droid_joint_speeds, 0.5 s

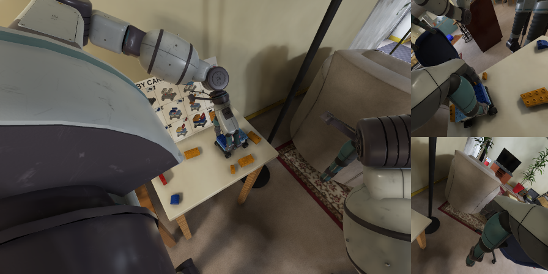R joints 56 9 -46 122 6 -115 49, 596 73 1000, 0 0 -100, 100 0 0, 119, tips 21 -14 152, 30 130 154, 6 130 155. L joints 82 86 -93 113 116 -49 -83, 443 406 832, 1 1 -100, -2 100 1, 58, tips 22 -19 153, 30 -96 155, 6 -97 154. Torso joints 498. Base. Head 58 53. Camera 142 63 1457, 31 51 -80, 85 -52 0

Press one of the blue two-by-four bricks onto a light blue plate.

[0.00, 0.00, 0.00, 0.00, 0.00, 0.00, 0.00, 0.00, 0.000, 0.000, 0.000, 0.000, 0.000, 0.000, 0.000, 0.000, 0.000, -0.02, -0.03, -0.01, -0.03, -0.01, 0.01, -0.01, 0.64, 0.000, 0.000, 0.000, 0.000, 0.000, 0.000, 0.000, 0.000, 0.000, -0.001, 0.000, 0.000, 0.000, 0.00, 0.00]
